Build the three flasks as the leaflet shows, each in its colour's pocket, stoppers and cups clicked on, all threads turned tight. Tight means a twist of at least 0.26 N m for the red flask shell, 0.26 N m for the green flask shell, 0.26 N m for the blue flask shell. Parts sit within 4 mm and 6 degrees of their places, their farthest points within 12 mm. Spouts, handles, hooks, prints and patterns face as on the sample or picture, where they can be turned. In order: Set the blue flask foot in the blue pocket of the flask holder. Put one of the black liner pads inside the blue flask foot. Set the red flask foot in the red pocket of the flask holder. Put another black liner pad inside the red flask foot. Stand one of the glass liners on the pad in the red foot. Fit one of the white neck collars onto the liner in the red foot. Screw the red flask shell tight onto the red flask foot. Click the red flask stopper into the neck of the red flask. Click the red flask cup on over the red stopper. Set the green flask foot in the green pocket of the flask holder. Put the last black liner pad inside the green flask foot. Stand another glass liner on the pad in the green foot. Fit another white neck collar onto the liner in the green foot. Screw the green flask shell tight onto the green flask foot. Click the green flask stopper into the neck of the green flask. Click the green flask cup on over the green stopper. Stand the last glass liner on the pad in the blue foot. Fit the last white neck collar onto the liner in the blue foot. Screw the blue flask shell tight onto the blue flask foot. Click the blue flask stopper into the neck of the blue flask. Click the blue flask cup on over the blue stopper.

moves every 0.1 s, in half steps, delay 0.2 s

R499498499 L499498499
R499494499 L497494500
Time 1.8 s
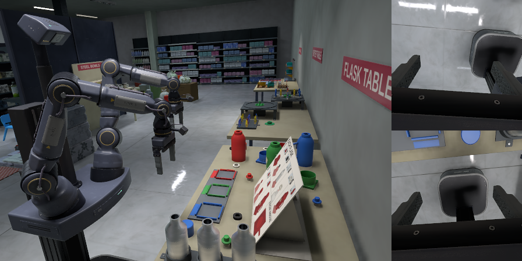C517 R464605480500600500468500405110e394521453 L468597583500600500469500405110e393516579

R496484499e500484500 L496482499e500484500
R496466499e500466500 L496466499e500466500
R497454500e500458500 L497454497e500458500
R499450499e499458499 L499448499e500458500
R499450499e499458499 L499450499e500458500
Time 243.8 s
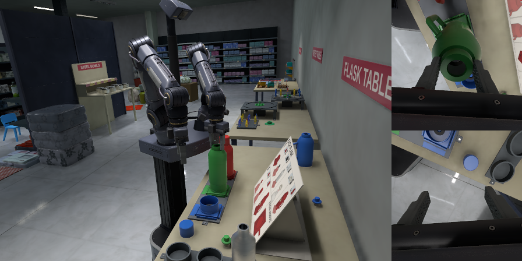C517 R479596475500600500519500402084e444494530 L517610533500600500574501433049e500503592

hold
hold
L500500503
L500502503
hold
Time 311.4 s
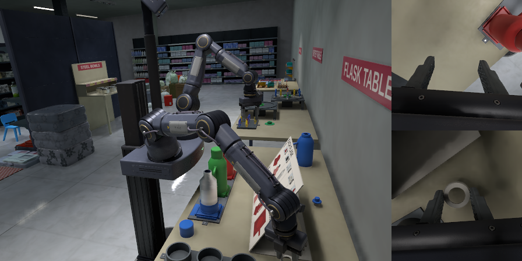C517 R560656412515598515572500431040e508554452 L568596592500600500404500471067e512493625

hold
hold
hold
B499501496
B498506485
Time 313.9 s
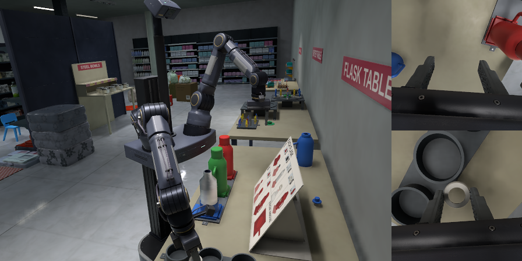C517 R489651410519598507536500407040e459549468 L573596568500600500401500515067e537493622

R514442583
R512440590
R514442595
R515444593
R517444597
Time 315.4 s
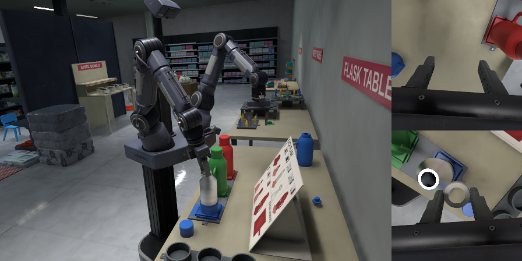C517 R502614485520598507535499406040e453495513 L573596568500600500401500515067e538493622

R503500531
hold
hold
R499498501
hold
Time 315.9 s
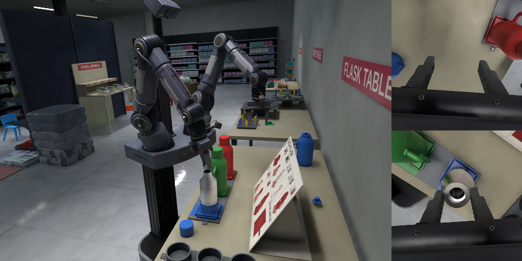C517 R504613493520598507535500406040e453494516 L573596568500600500401500515067e538493622

R499500501
R497510500
R497518500
R497518500
R497514500
R499510501
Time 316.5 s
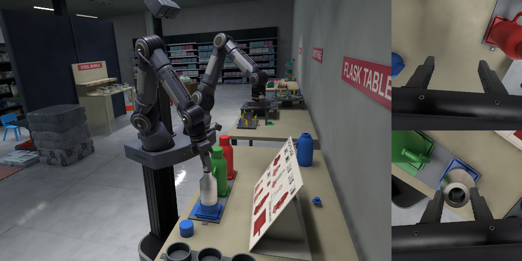C517 R504616493520598507535500407040e455495514 L573596568500600500401500515067e538493622

R499508501
R499506501
R499506501
R497504500
hold
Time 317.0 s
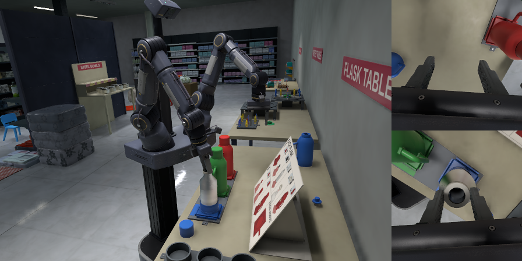C517 R504619493520598507535500407040e456496513 L573596568500600500401500515067e537493622

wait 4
R499500501
hold
hold
R497500500500500500513
hold
hold
hold
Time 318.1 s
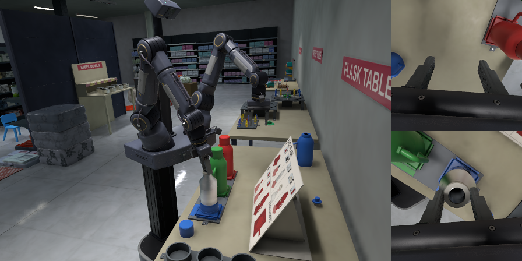C517 R503619493520598507535500407044e456496512 L573596568500600500401500515067e538493622

hold
hold
R499492501 L504498504500494500500
R497480500 L514498508500482500500
R491458492497502503500 L537496516500458500500
R480440483499506507500 L558494526500434500500
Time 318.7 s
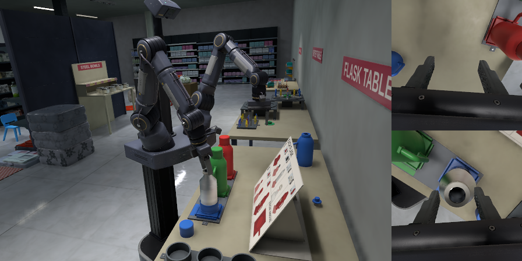C517 R503617493520598507536500407053e455495513 L575595569500600500400500509067e538493622

R464430468496510513500 L577494536500416500500
R450430454493516518500 L585496538501406499500
R444438448493518521500 L590500540501402499500
R448448453496516521500e488494519 L590504537499402499500
R464466468496510516500 L588508538499402499500
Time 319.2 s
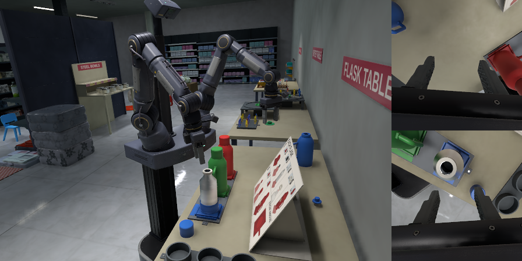C517 R493600483508600502525500403053e444490521 L596595577500600500423500437067e543495617

R480482483497506509500 L587510540501402499500
R491492494 L588512538501402499500
L585516536501404499500
L585520538500404500500
L584524537499406499500
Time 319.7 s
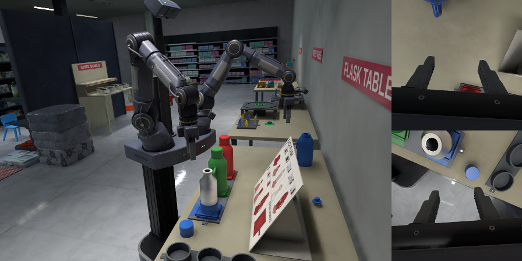C517 R489595479500600500520500402053e444490523 L621598587500600501505501400067e555504608

L584528537500408497500
L584530537501408499500
R497500500 L574528533501416499500
L564526529501426499500
L541516518499452499500
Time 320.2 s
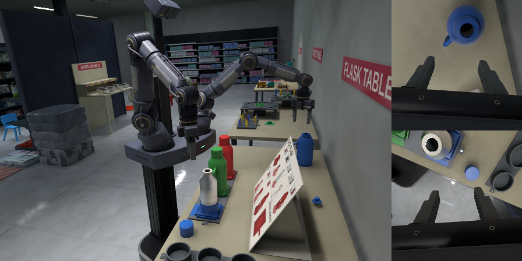C517 R489595479500600500520500402053e443490523 L644606597499600501579501439067e570521602

L519508510499476499500
L506500503500490497500
hold
hold
hold
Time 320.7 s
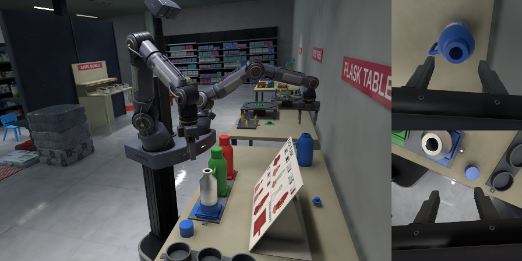C517 R489595479500600500520500402053e443490523 L650609600500600500592500460067e575528602

hold
hold
hold
L496496499
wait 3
L496526499500496500500
L493554496500490500500
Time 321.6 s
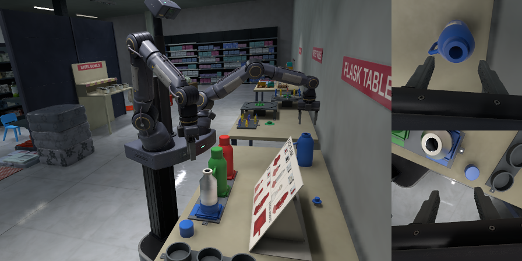C517 R489595479500600500520500402053e444490523 L650608599500600500592500460067e575527602

L493566496500488500500
L494564494500490500500
L494548497500494500500
L496530499
L497510500
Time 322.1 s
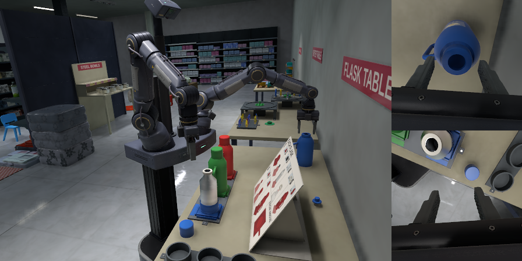C517 R489595479500600500520500402053e444490523 L649624598499600500595501468067e578533600

hold
hold
L499498501500500500475
hold
L497498500
hold
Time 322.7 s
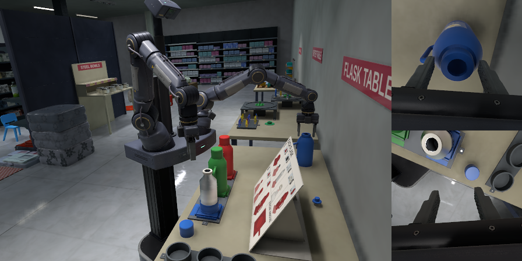C517 R489595479500600500520500402053e443490523 L649626599499600500595501468067e578534600

hold
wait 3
L497498500499500499490
hold
hold
L499498499500500500500
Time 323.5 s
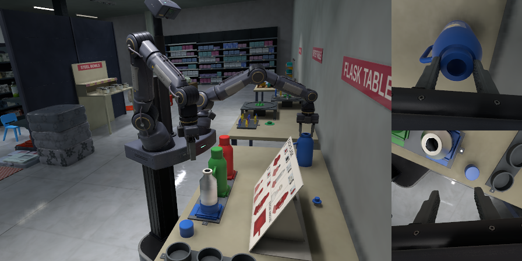C517 R489595479500600500520500402053e444490523 L649626598500600500595500468049e578534600

hold
hold
hold
L497490503
L493480504
L478458512500504500500
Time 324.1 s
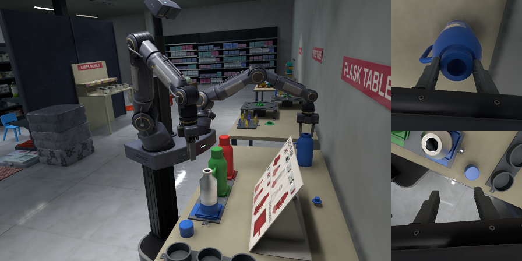C517 R489595479500600500520500402053e444490523 L649626598499600500595501468049e578534600

L459440522500508500500
L441432529500508500500
L425432533500510500500
L421432532500512500500
L420432528501512501500
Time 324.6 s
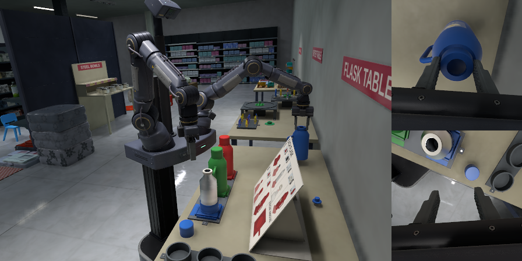C517 R489595479500600500520500402053e443490523 L639613603500600500593500463049e567516604

L421434524501512501500
L422434519501512501500
L420432517500512500500
L420434511499512501500
L419434505501512501500
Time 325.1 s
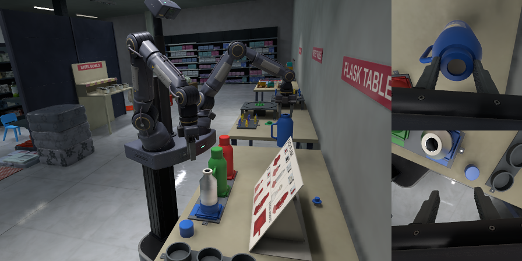C517 R489595479500600500520500402053e444490523 L618595610500600500588500452049e547497615

L419436500501512501500
L418438495500512500500
L416438491500512500500
L414440486501512501500
L415442481501512501500
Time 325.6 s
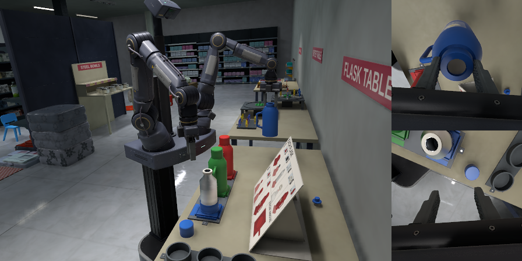C517 R489595479500600500520500402053e444490523 L596579610500600500582500442049e526491638

L415446476500512500500
L415448470500512500500
L416450466500512500500
L429458467499510501500
L449472475
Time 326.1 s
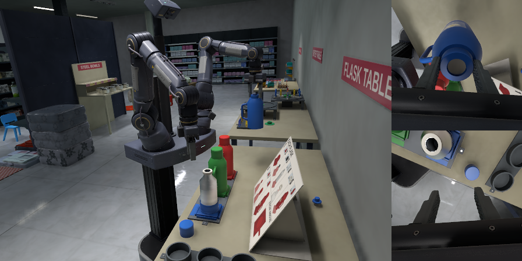C517 R489595479500600500520500402053e444490523 L573564604501600500574500433049e516497658

L470484485501504501500
hold
L496496499500500500500
hold
hold
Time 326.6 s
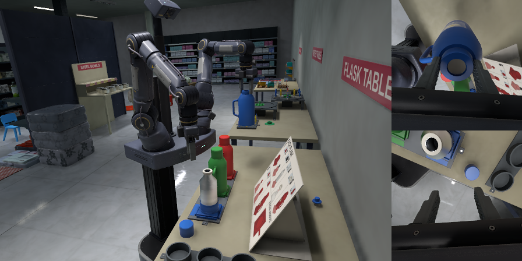C517 R489595479500600500520500402053e444490523 L564560599500600501571500429049e516498661

B499499497
B496496487
B492491473
B488486460
B484483448
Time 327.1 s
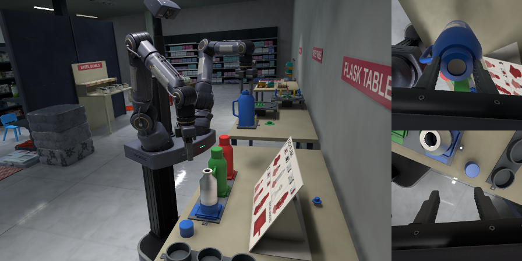C517 R482595478500600500516500401053e438490524 L562560595500600500568500427049e516498658

B480480438
B479479433
B477477427
B476476425
B477477428
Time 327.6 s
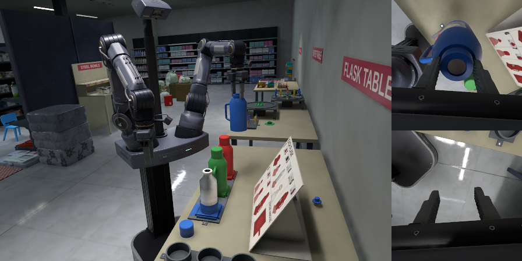C517 R438595476500600500492500400053e407490531 L544560571500600500549500413049e515498643

B479478431
B482481440
B484484449
B487487460
B492491474
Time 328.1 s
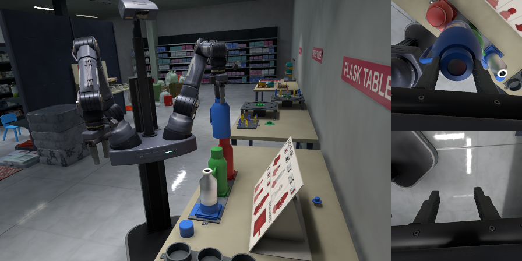C517 R395596484500600500468500405053e378490545 L520559551500600500526500404049e509498629

B497496488
B500502492
L503500500 B503507484
B506512470
B508516457
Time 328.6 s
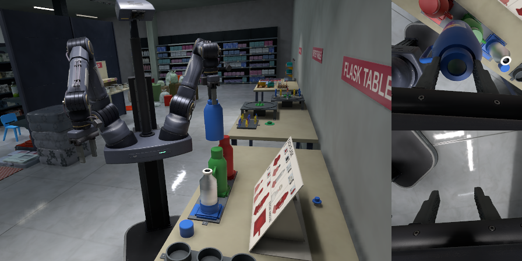C517 R385595488500600500462500408053e373490550 L515559546500600500520500402049e510498624

B510520446
B512524436
B513526430
B514527427
B514527426
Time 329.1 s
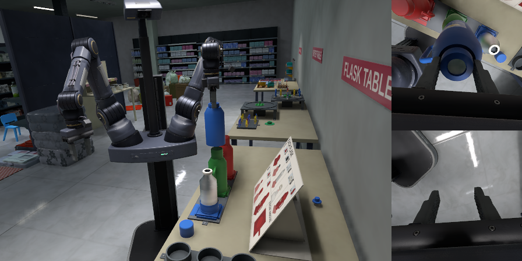C517 R375595495500600500443500418053e376490558 L514559525500600500499500400049e525498602

B514526428
B513525433
B511521443
B508517453
B506513465
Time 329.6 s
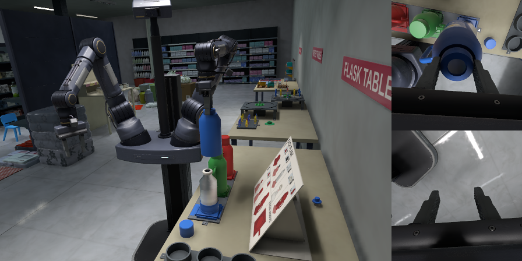C517 R365595506500600500424500435053e381490567 L507560499500600500473500404049e537498571

B504509478
B502503491
hold
hold
hold
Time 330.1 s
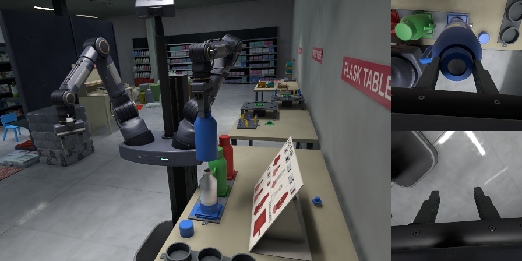C517 R362595510500600500420500441053e383490569 L503560492500600500466500406049e538498562

hold
L500518503
L497540503
L497562503501498499500
L499580501
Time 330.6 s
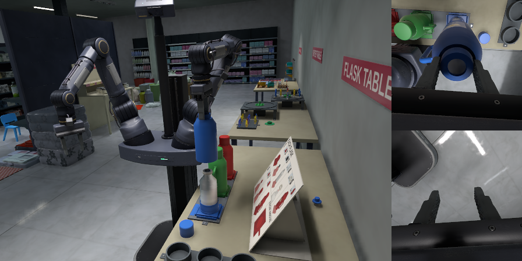C517 R362595510500600500420500441053e383490569 L503564492500600500466500406049e538497562

L499592501
L500596503
L501598504
L500594503
L500584503
